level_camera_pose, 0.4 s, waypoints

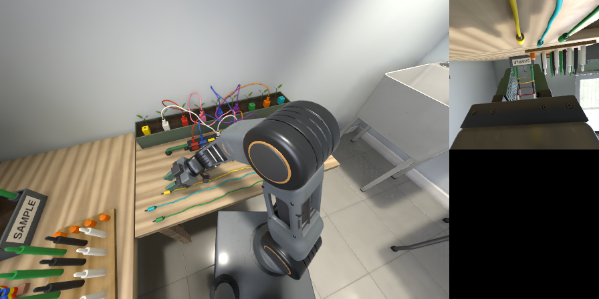R -204 524 240, -80 53 -29, 37 4 -93, 32. Base. Head 1 53. Camera 603, 0 80 60, 100 0 0
R449631310420553471537504407032 B500500500 E500500

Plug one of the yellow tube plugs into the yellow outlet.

R449635310418550471533501406032
